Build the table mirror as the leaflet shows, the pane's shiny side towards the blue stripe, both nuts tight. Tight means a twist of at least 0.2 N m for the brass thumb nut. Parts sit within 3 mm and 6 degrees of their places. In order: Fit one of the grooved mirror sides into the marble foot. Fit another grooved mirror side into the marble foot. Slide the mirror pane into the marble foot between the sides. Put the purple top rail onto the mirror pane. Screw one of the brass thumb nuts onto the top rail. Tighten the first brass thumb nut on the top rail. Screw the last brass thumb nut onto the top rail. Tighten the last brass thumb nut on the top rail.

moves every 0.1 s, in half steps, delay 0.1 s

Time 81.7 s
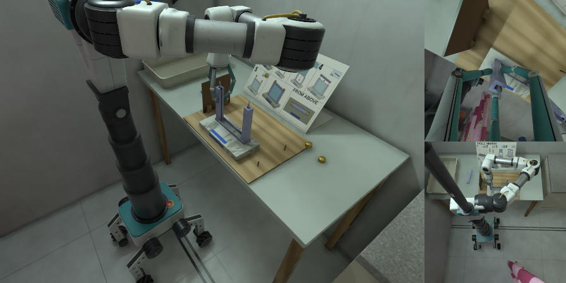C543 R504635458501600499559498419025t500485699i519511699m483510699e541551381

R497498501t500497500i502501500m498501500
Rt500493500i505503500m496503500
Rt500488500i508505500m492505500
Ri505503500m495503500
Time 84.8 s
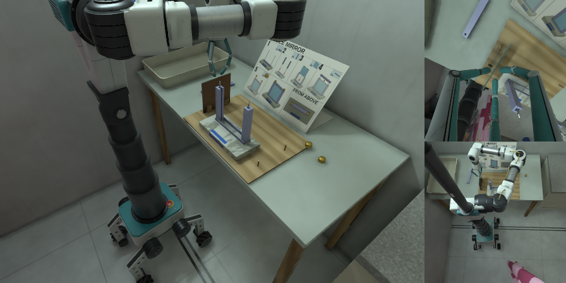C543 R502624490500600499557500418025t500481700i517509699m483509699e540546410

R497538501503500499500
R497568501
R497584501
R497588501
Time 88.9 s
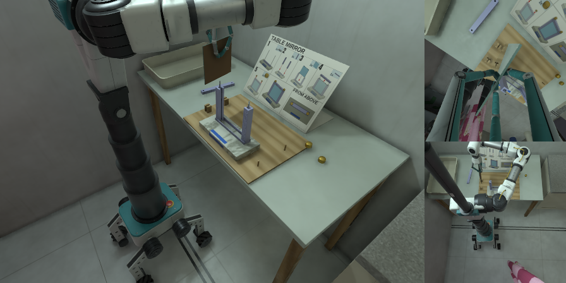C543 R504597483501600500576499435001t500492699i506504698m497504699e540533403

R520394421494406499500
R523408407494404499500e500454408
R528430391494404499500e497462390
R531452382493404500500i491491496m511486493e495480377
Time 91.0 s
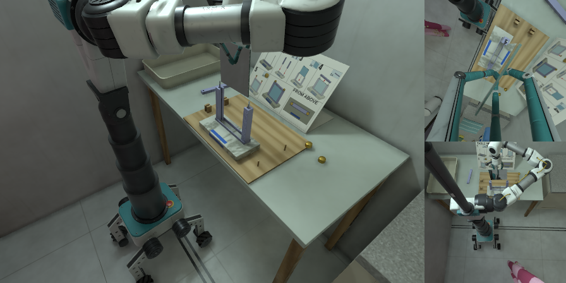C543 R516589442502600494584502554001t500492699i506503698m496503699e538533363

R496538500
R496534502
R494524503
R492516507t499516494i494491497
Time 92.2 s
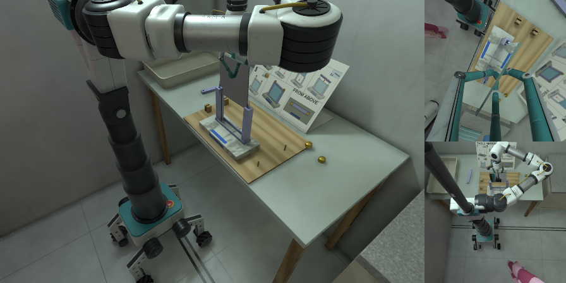C543 R516601441500600496584502554001t500492699i506503698m497503699e537539359

hold
R499514497502500504500
R500534496506500506500
R502564492508502507500e485526459
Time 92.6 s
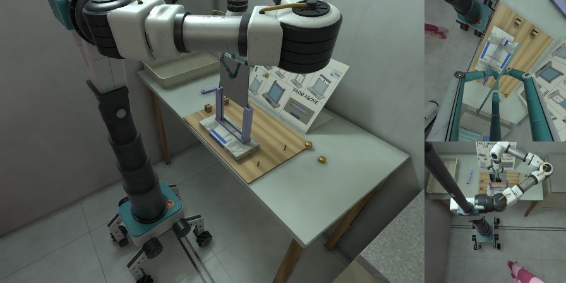C543 R517603441499600497584503554001t500492699i506503698m497503699e537540357

R501586494e486532460
R499602497505502503500e488532472
R497606501
R496600500t499516494i495491497
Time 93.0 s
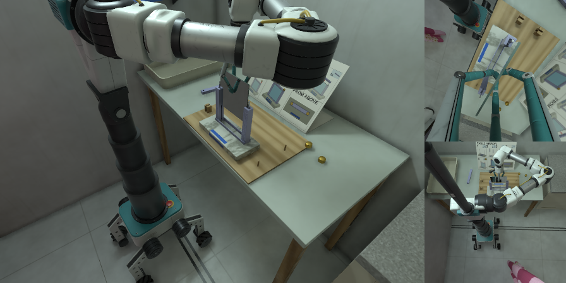C543 R517620441496600501584503554001t500492699i506503698m497503699e535546354

R496590500
R496574500
R496556500
R497532501
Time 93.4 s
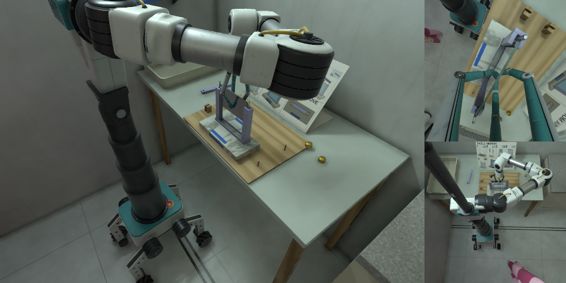C543 R517635441496600501584503554001t500492699i507503698m497503699e535551354

R497516501t499513495i496493497m508490495
Rt500504498i499498499m502496498
R496500500t500499500i501500500m499500500
Rt500499500i501501500m499501500
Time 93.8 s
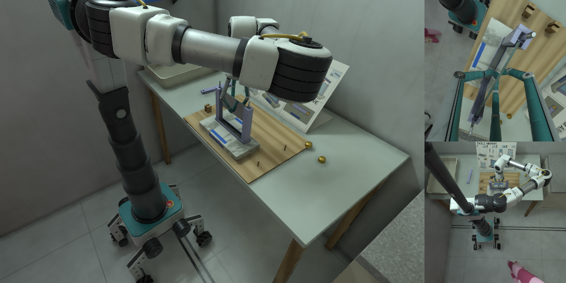C543 R517637441496600501584503554005t500489699i508505698m495505699e535552354

Rt500499500i502501500m498501500
Rt500498500i502501500m498500500
R497498501t500494500i506502500m493503500
Rt500489500i510505501m485506500
Rt500492500m486506500
Rm493503500
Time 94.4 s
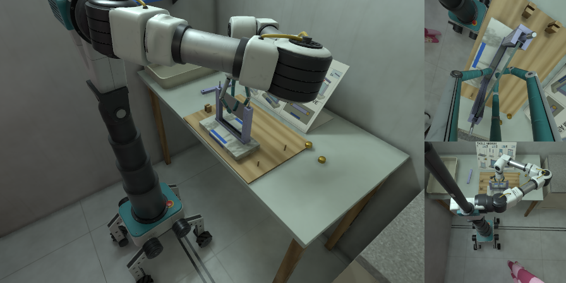C543 R517637441496600501584503554024t500481699i516508699m485509699e535552354

hold
hold
R497478501t500493500i506504500m495503500
R497452501t500489500i510506500m491505500
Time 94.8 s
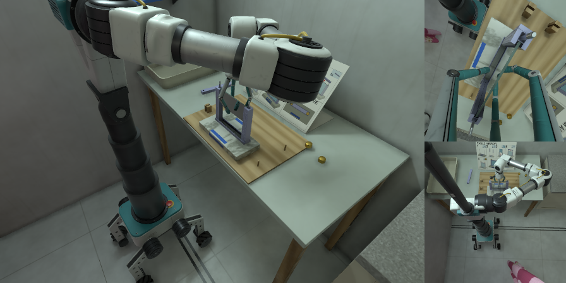C543 R517635441496600501584503554038t500475699i522512699m478513699e535552354

R497418501
R496396502498502499500
R495390513498512499500i501501500
R492396530498524499500e512460528
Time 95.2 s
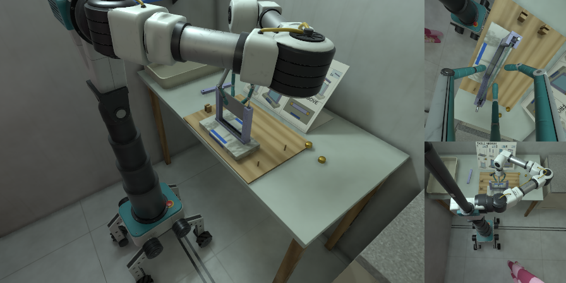C543 R517621441497600501585502552052t500468699i528516699m472516699e535547354

R487418562497536501500
R484440592497544501500
R479466620497552501500
R479486633498554499500
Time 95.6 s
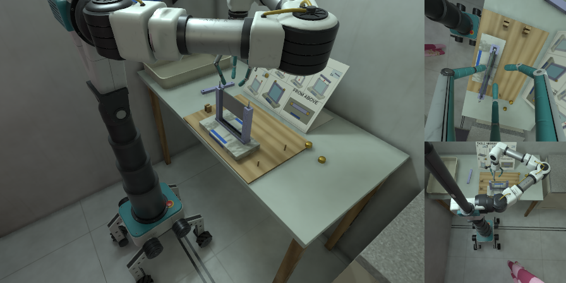C543 R515610454496600501595503530052t500468699i528516699m472516699e540542369

R477504637498556499500
R478516635499556497500
R479526633499556497500
R479532633499556497500e490510626
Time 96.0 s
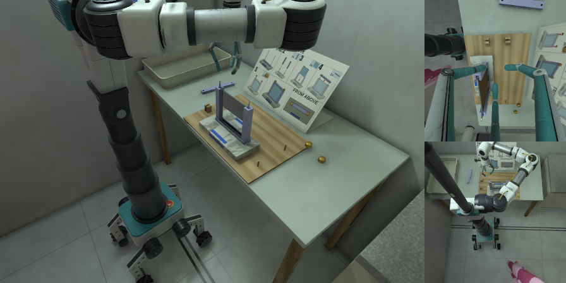C543 R512612478497600500600503496052t500468699i528516699m472516699e542543395

R478540630501556498500e482510623
R479546629501556498500e475520619
R479554624501556498500e470528612
R480558622501556498500
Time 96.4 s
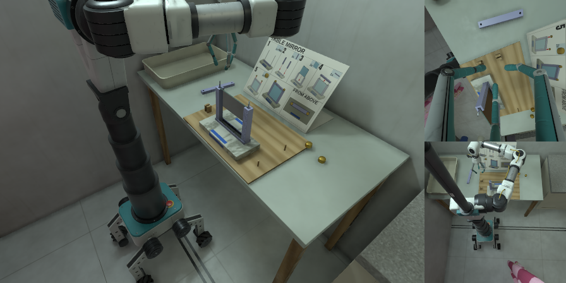C543 R509621503498600499591502459052t500468699i528516699m472516699e538545417

R480566618502556497500
R481572616502556497500
R484580608500556496500
R483590601502556497500
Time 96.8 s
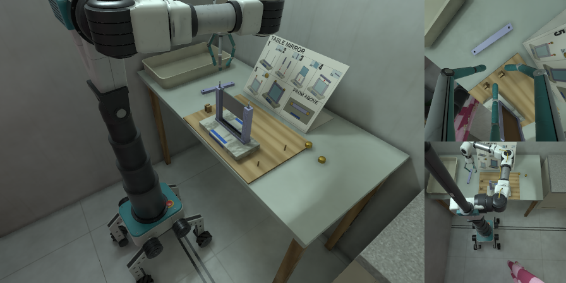C543 R506632521498600499575501434052t500468699i528516699m472516699e529552436

R486602584502556497500
R487610566502554497500
R492604542501544498500
R494588522501530498500
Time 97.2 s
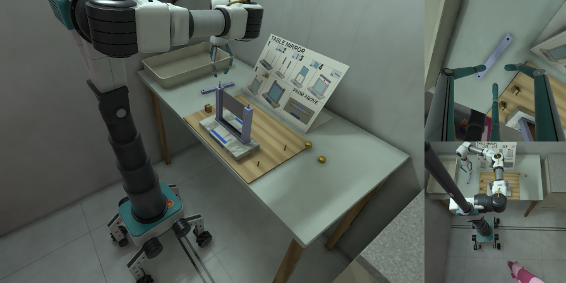C543 R504650534499600499551499414052t500468699i528516699m472516699e520562448

R498558508503516499500
R496530502
hold
R498502499501500498500
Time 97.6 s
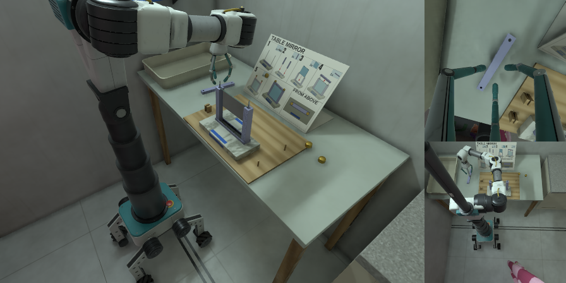C543 R504658535499600500545500411052t500468699i528516699m472516699e518566449

hold
hold
hold
R499516502
R500536500500502500500t500502500i498499500m501499500
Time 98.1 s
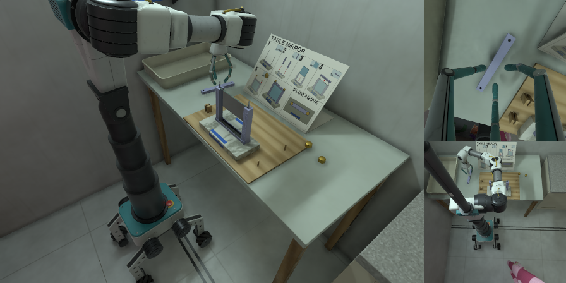C543 R504658535500600500545500411052t500468699i528516699m472516699e518566448

R498554499t500508500i493496500m506496500
R498558499t500511500i490494500m509495500
R497544498t500501500i498499500m501500500
R497524501501500498500t500505499i493496498m507496499
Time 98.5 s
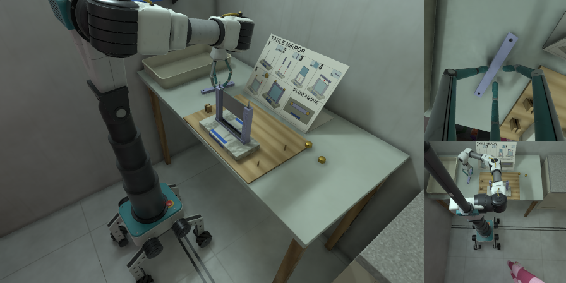C543 R505667535499600500544500410034t500477699i520512699m479512699e515571449

Rt500507498i491495497m509495498
Rt500510498i489494497m511493497
Rt500510497i491493497m508494497
Rt500512497i493492498m507493498
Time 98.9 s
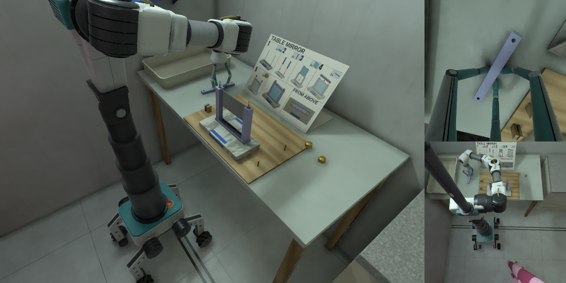C543 R505669535500600500544500410026t500478699i514511698m485511698e515572449

Rt500513496i493490497m507491497
Rt500514496i492489497m508490497
Rt500515496i492488496m508489497
R498500499
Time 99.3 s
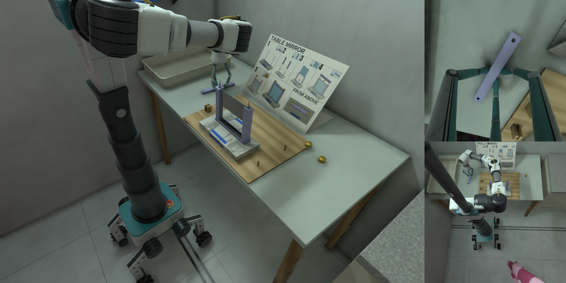C543 R505669535500600500544500410024t500478699i513510698m487510698e515572449

hold
Rt500514496i493487496m506489496
hold
Ri494487496m505489497
hold
Rm504489497
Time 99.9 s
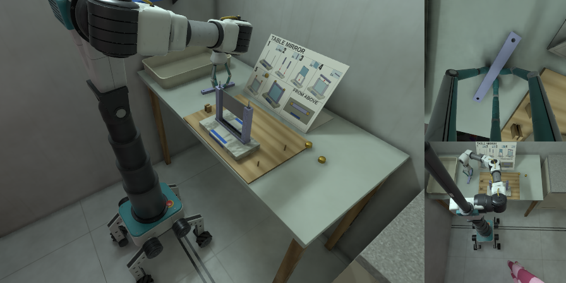C543 R505669535500600500544500410024t500478699i513509698m487509698e515572449

R497488501
R497470501i495487497m503489498
R498442496500492500500
R499418490498476499500
R502400473498456499500i489492495m511493495
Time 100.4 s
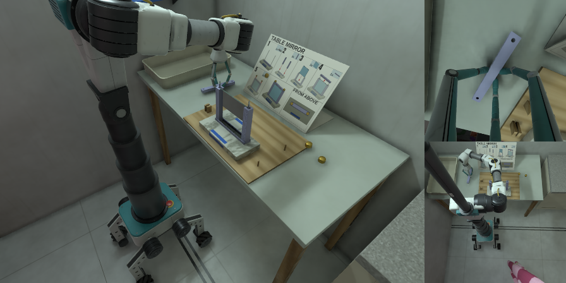C543 R505664534500600500546500411024t500477699i513509698m486509698e518568448

R503392451500438500500
R506392430499426502500
R509396413499420502500i495490497m503492498
R510402402497418501500i499490499m499492500
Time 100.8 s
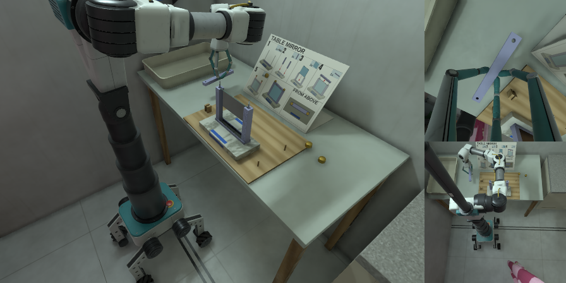C543 R506646526500600501575500434018t500478699i506509696m493509695e528557438

R511408398497418501500t500514496i501490499m498491500
R511414393497420501500t500513497i502490500
R513418390498420503500t500512497i503491500m497492500
R512424387496418502500t500512497i504492500m495493500
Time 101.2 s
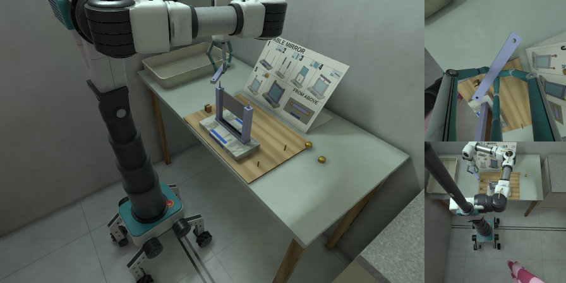C543 R509630508501600501597500477018t500477699i507509697m492509696e536549421

R511426384496418502500t500511497i506493500m493495501
R512430382497418501500t500509498i508495501m492496501
R513434381499418502500t500508498i503497500m498498500
R514438379499428502500t500510498i495496498m506496498
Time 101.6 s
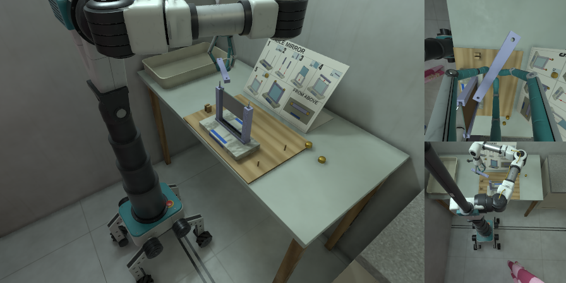C543 R511618488500600500597500525024t500477699i512509698m486509698e541543401

R513440378497442501500t500513497i488493496m511493496
R514446376497462501500t500514496i488491495m511492495
R512450375497480501500t500512497i491491496m507493497
R513460374t500510497i501494499m498495500e482486363
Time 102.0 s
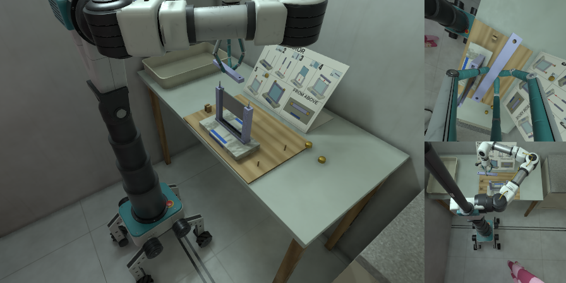C543 R515607464499600500583500556017t500478699i505510696m493510696e542539379

R514472376t500507498i506495501m494497502e474490360
R512492391t500505499i508496502m493498502
R508516417t500504499i509496502m492498502
R504530449i506497501m495497501
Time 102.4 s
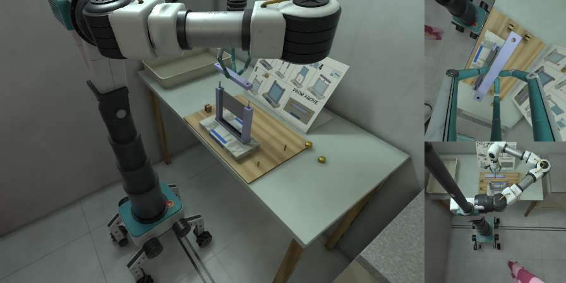C543 R517605444499600500583500556024t500477699i512510698m487511698e537539359

R500530477t500505499i499496499m501496499
R497520494t500508498i492494497m507494497
Rt500510497i490493496m509493496
Rt500511497i491494496m508494497
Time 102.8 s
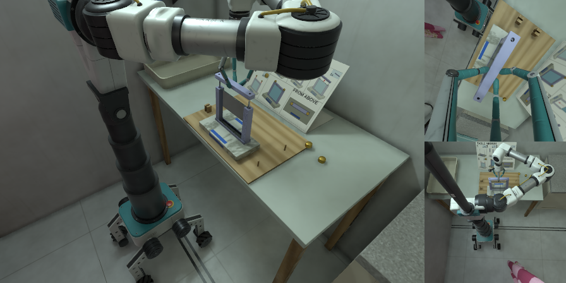C543 R517610441499600499583501556022t500477699i510510697m489509697e536541355

R497498501i495494497m504496498
Ri500495500m500496500
Rt500509498i502495500m498497500
Rt500508498i502495500
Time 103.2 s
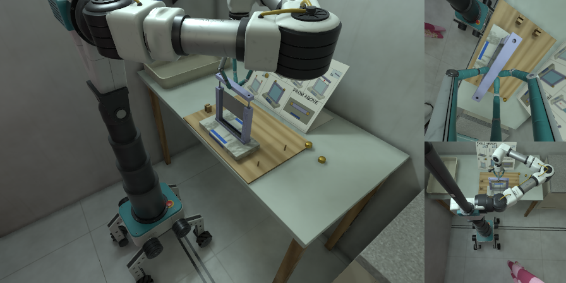C543 R518610441499600499583501556020t500478699i508510697m491510697e536541355

Rt500507498i503496500m497497500
R498502503498498503500t500506499i504496501m496497501
R501508505493496508500m497497501
R501512505490494510500i501495500m499496500
